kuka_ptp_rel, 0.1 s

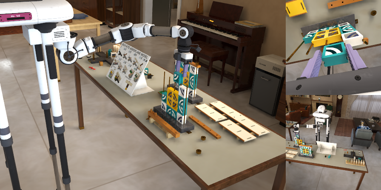R joints 5 106 93 59 71 97 -64, 756 -372 304, -5 0 -100, -1 -100 1, 53. Torso joints 682. Base. Camera -180 -1591 883, 45 79 -43, 87 -49 2

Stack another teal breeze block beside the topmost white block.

PTP_REL {A1 0.05, A2 -0.01, A3 0.01, A4 -0.04, A5 0.01, A6 0.00, A7 -0.01}
GRIP(43.3)
